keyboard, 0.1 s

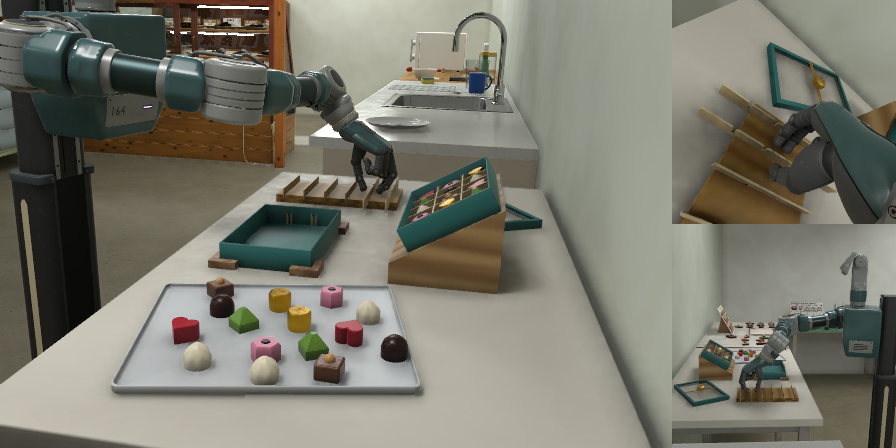R 83 319 1345, 0 100 0, 98 0 -20, 20, tips 15 29 124, 24 64 125, 6 64 126, -10 40 66, -22 39 60. Base. Camera 352, 1 29 96, 100 -3 0

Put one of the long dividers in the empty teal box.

> f2 x1
